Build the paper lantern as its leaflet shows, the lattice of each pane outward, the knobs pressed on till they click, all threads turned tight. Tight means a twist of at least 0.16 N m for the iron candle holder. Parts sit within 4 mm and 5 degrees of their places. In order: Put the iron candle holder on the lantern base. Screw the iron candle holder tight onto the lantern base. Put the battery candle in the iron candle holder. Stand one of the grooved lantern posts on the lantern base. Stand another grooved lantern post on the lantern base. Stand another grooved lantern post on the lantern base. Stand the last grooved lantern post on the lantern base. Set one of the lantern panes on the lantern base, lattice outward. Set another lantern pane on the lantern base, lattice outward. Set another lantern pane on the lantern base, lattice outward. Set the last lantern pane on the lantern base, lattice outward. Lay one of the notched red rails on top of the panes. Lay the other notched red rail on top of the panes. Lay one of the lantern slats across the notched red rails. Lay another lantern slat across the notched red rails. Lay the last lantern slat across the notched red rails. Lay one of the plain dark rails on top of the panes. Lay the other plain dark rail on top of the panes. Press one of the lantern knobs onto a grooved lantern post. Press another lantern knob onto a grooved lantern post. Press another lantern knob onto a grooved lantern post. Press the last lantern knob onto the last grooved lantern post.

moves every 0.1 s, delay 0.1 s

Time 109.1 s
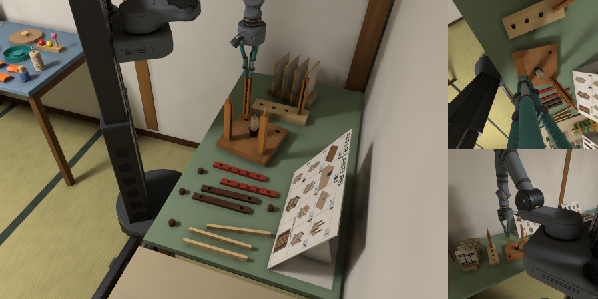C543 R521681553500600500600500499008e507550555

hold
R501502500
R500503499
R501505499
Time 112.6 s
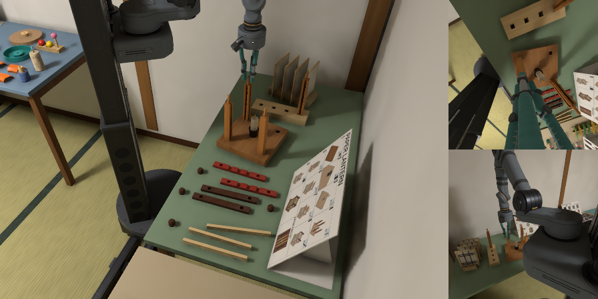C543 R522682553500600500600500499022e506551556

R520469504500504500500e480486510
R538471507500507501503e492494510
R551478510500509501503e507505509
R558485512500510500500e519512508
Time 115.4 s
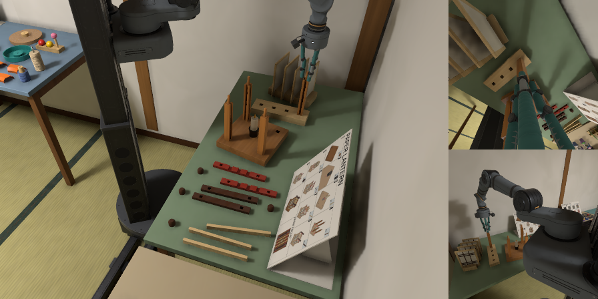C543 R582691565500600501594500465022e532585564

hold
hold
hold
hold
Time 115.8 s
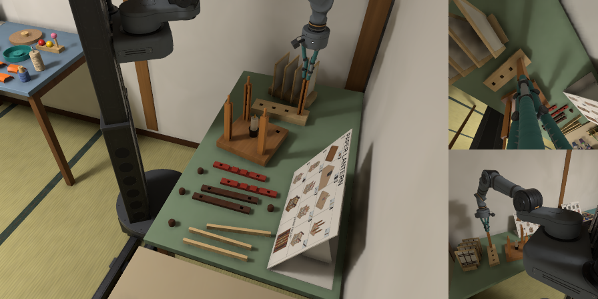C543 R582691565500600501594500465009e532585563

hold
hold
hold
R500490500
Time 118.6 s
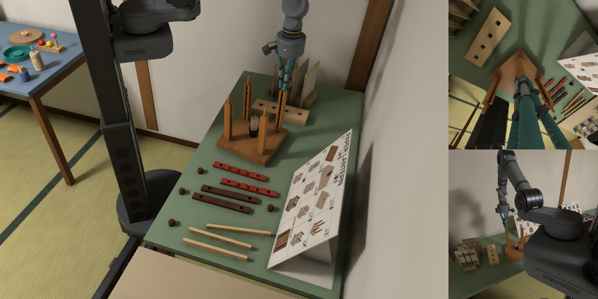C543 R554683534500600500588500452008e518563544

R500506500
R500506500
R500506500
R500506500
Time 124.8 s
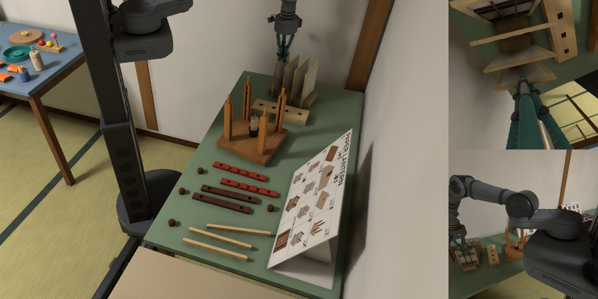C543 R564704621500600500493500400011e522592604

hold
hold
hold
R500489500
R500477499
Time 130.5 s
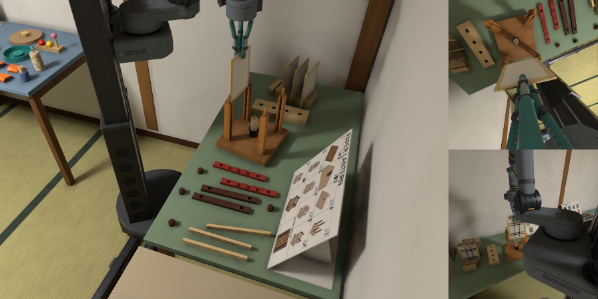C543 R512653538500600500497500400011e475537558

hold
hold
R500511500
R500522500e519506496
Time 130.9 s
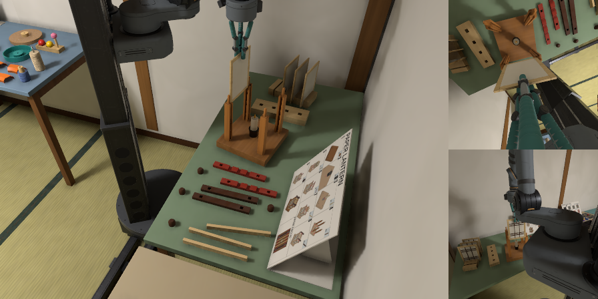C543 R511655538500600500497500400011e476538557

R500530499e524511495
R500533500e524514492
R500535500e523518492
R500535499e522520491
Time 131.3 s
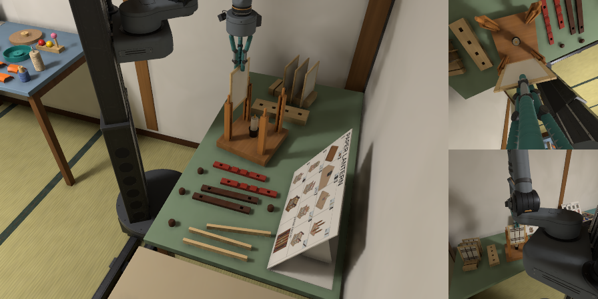C543 R512669538500600500497500400011e487544554

R500534499e522520487
R500534500e521521487
R500534500e519526489
R500534500e517527489
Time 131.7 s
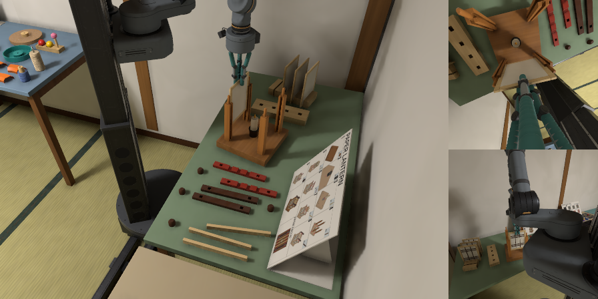C543 R511684538500600500497500400011e496554548

R500530500500500499500e513525490
R501524500
R501516499
R500512500
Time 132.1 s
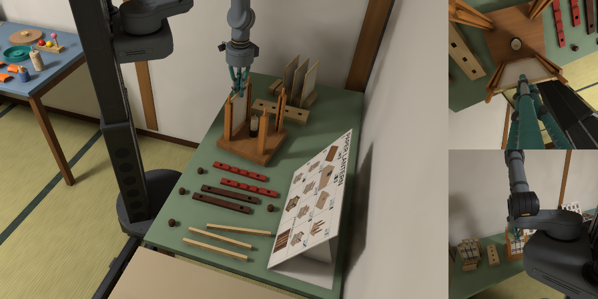C543 R511695538500600500497500400011e501563544

hold
hold
hold
R501500500
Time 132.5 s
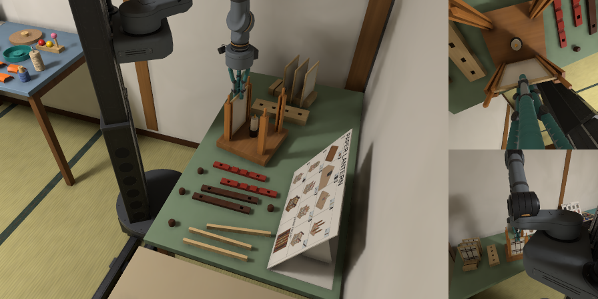C543 R511696538501600500497500400011e501564544

hold
hold
hold
R500500500
hold
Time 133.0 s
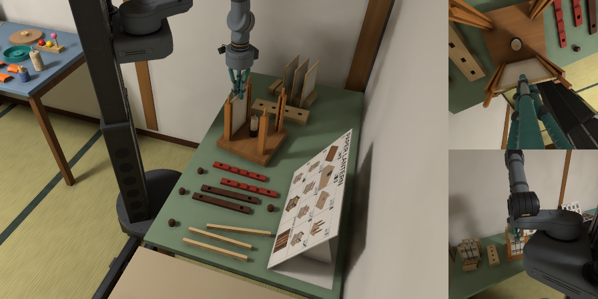C543 R511696538501600500497500400011e501564544

R501500500
hold
R501500500500500500515
hold
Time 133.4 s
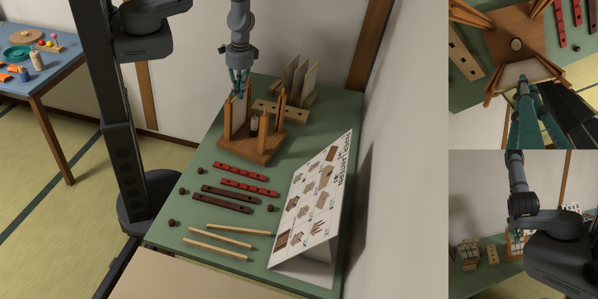C543 R511696538500600500497500400011e502564544

hold
hold
hold
hold
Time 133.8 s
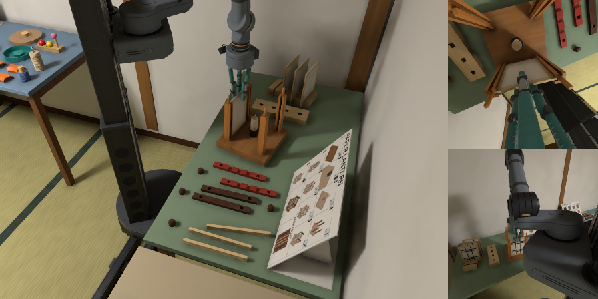C543 R512696538501600500497500400026e502564545

hold
hold
R499491500
R499480500
R500470501e481476515
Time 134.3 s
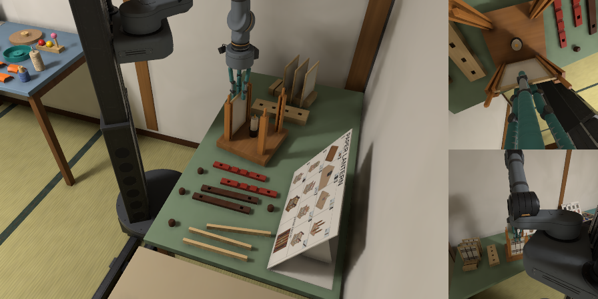C543 R511693538501600500497500400026e500560546

R503465505e479476521
R512463517e483477529
R522466529e489481535
R530478539e498492536
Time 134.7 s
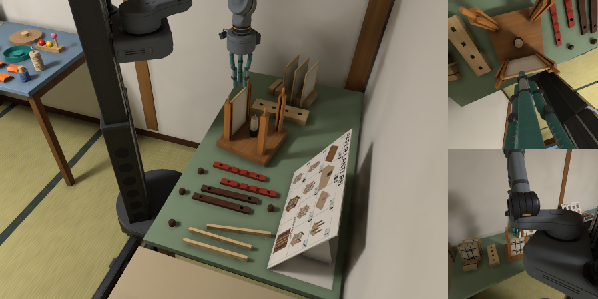C543 R515678542501600500497500400026e492550558

R535489547
R537498550
R537502550
R538504550501501500500
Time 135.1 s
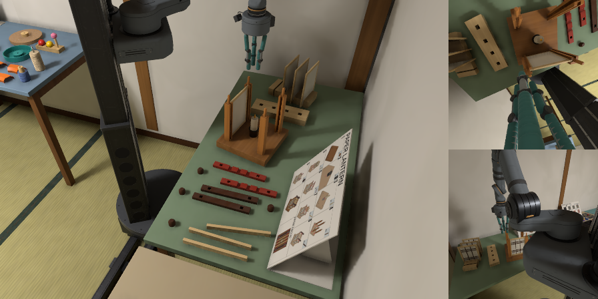C543 R530674562500600500497500400026e497553572

R539504549
R540505548501501499500
R540507547501501499500
R541509546501502499500
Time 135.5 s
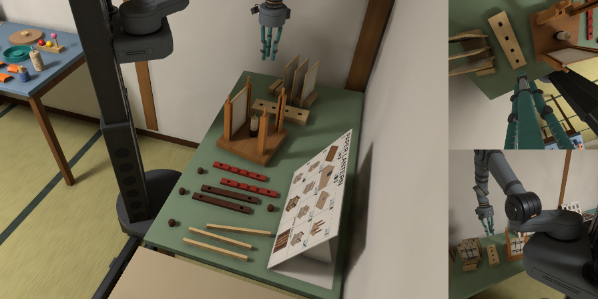C543 R546676582499600500495500400026e507561583

R541510545
R541512546501501499500
R540514546
R537521542
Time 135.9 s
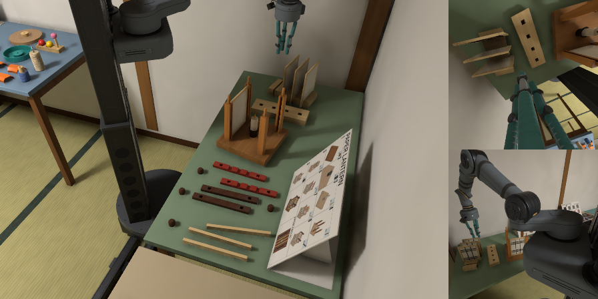C543 R563681601499600499493499400026e517575593

R532527536
R520530522
R508527509
R502516502
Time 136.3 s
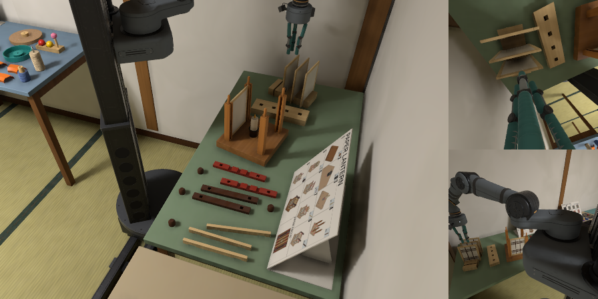C543 R574692614498600499493499400026e524592598

hold
R501501500
hold
hold
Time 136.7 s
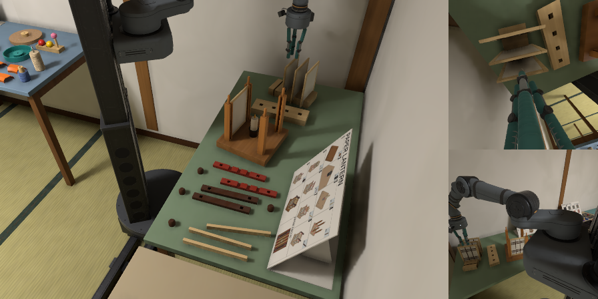C543 R574694614500600500493500400026e524593598

hold
R501509500
R501518500500501500500
R501523500
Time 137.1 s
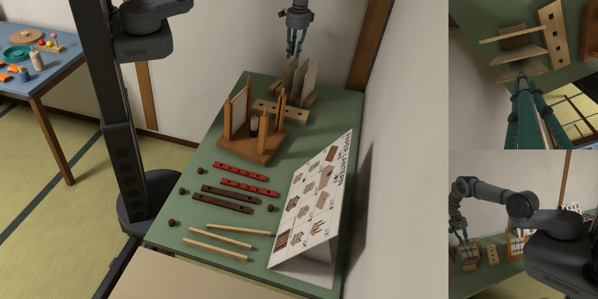C543 R574697614500600500493500400026e525596598

R501520500
R500512501
R500504501
hold
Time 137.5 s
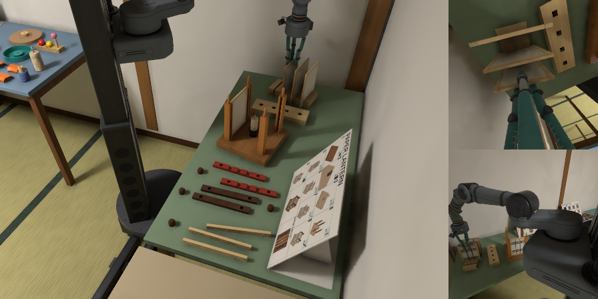C543 R574704614500600500492500400026e526600598

R500500500500500499474
hold
hold
hold
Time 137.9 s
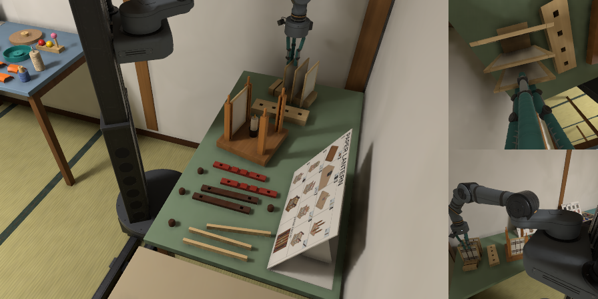C543 R574704614501600500492500400014e525600598

hold
hold
hold
hold
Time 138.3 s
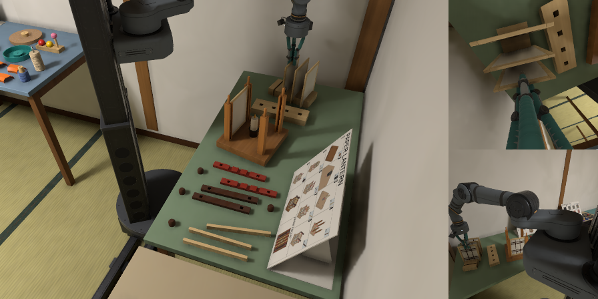C543 R574704614501600500492500400011e525600598

hold
hold
R500490500
R500479500
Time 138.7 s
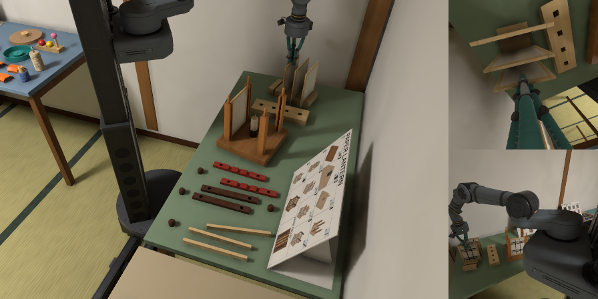C543 R574702614500600500492500400011e525598598

R500471499
R497468497499502501500
R490463491499509501500
R482459484500516501500
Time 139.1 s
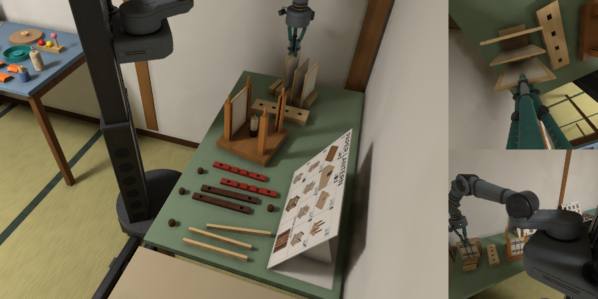C543 R573689612500600500487500401011e522587597

R474457477500523501500e474455491
R468458471500528501500
R465459468499529501500
R467460466499528502500
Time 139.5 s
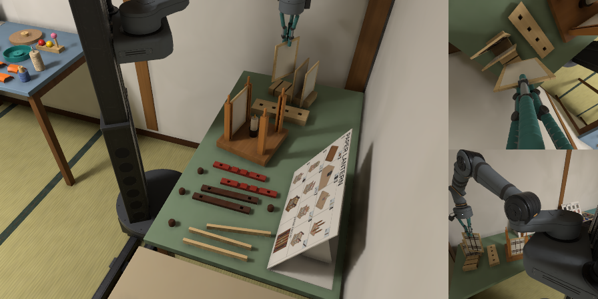C543 R561670601502600501451502413011e509566592

R470462463499524503500
R474464459499521503500
R479466455499522502500
R482468452500524501500
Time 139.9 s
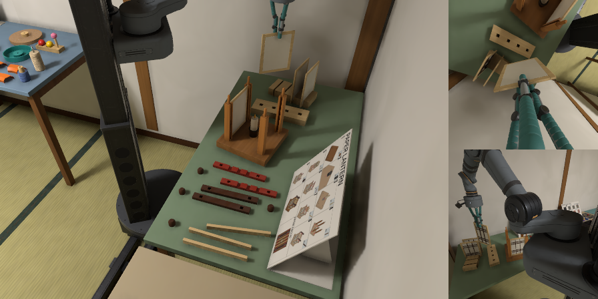C543 R550654584501600500425501434011e496553583

R484469450500526501500
R485470448500527502500
R486472447499528502500
R487474448499528501500
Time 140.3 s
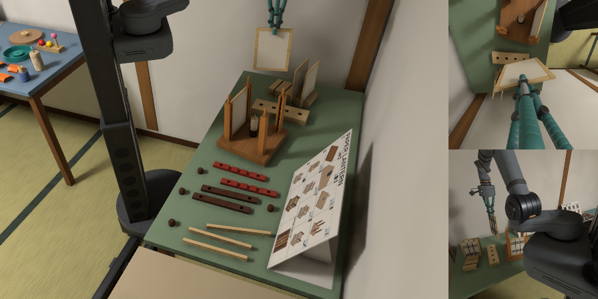C543 R543641562500600501405501468011e489546573

R487480450500527501500
R488489455500525501500
R493505471499516501500
R498517488499506501500
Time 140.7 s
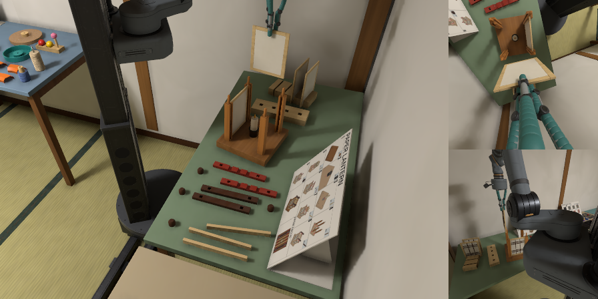C543 R538637544500600501400500502011e486545565

R500515499
hold
hold
hold
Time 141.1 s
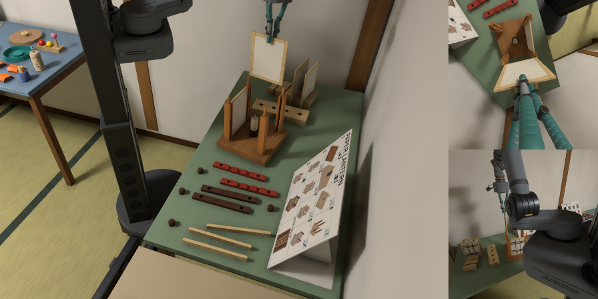C543 R538640544499600500400499502011e487545565

hold
hold
hold
hold
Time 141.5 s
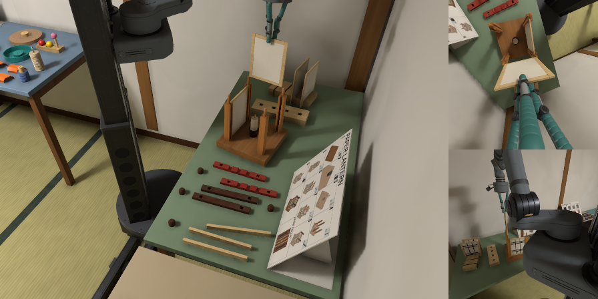C543 R538641544499600500400499502011e487545565

hold
R501502499500501500500
R503504499
R503505499
R502505500
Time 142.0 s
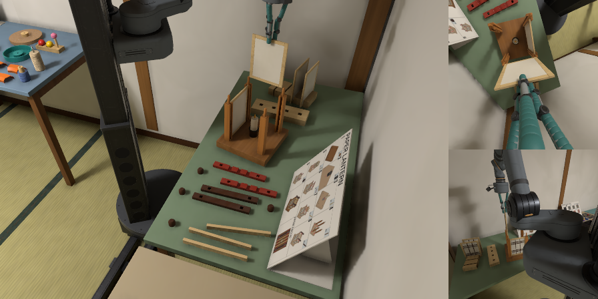C543 R539642544499600500400499503011e489546565

R500505500
R499505500
R500505500
R500505500
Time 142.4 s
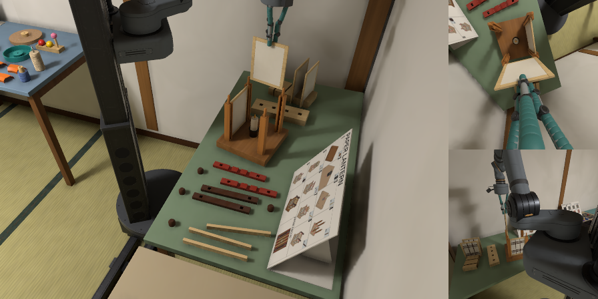C543 R539644544500600500400500503011e489547564

R500505500
R500505500
R500505500
R500505500
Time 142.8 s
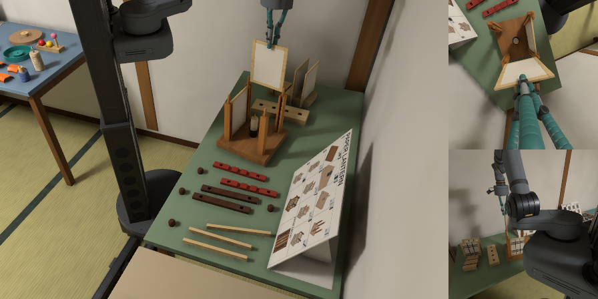C543 R539646544499600500400499503011e490547564

R500505500
R500506500
R500506500
R500505500
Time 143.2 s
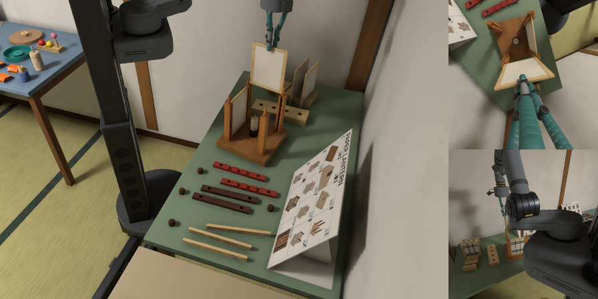C543 R539649544499600500400499503011e491548564

R500505500
R500505500
R500505500
R500505500
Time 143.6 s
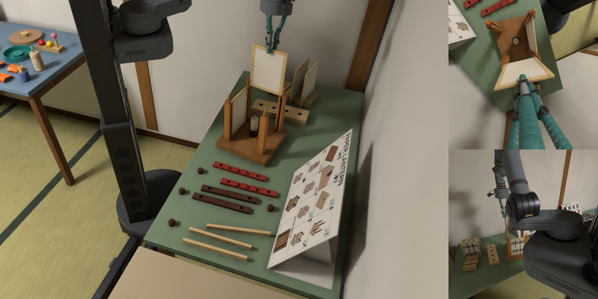C543 R539651544499600500400499503011e492549564

R500505500
R500505500
R500504500
hold
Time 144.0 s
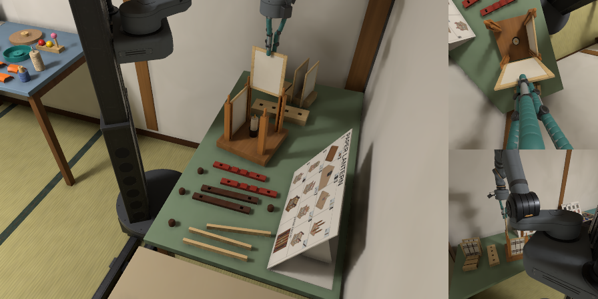C543 R539653544499600500400499503011e492549564

hold
hold
R500510500
R500522500
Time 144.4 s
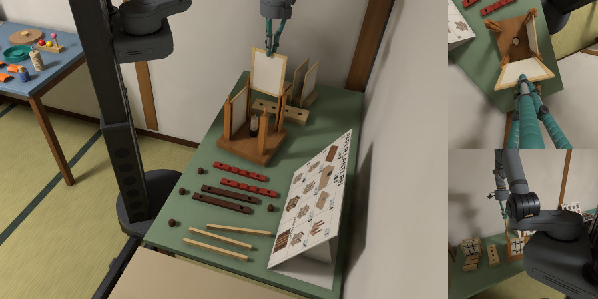C543 R539655544499600500400499503011e493550563

R500530500
R500533500
R500535501
R500535500499500499500
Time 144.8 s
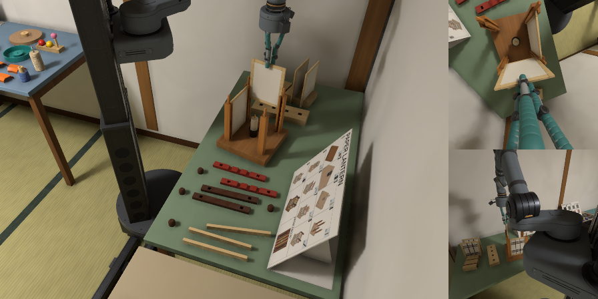C543 R539669544499600500400499503011e499556561

R500535500e510520498
R500534501
R500534500
R500534500
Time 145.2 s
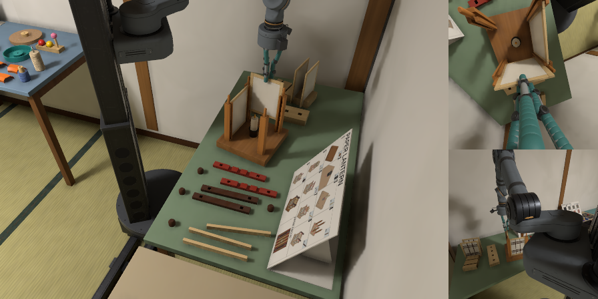C543 R539684544499600500400499503011e504565559

R500530500
R500524500499500499500
R500517500
R501511500
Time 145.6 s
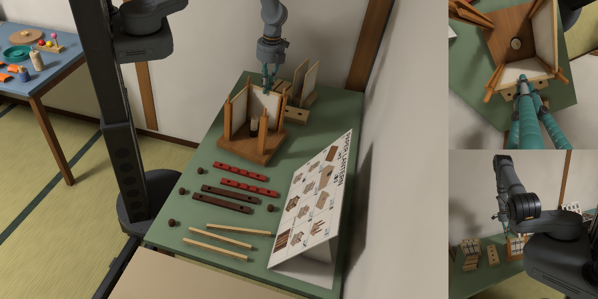C543 R538694544500600499400500503011e508572558

R502508499
hold
hold
R502504500
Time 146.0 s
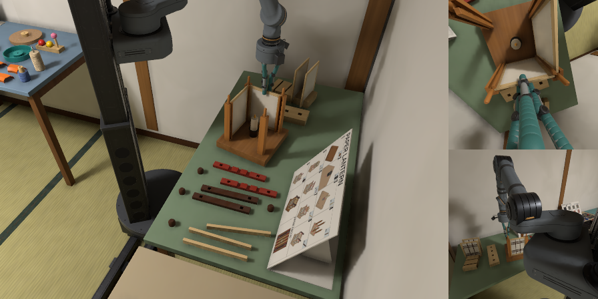C543 R538694544500600499400500503011e508572558

R502501499500500500515
R501500499
hold
hold
